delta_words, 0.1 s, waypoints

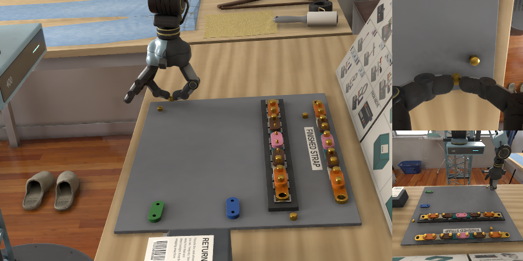R -131 717 1560, -7 100 1, -98 -7 19, 6, tips 0 -18 158, 30 112 168, 0 12 160, -30 107 171. Camera 1512, -4 47 88, 100 9 0

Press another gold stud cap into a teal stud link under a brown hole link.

R right 20 up 33 near 17 tipaway 0 close 6t500515491i500495503m500479485r500503498
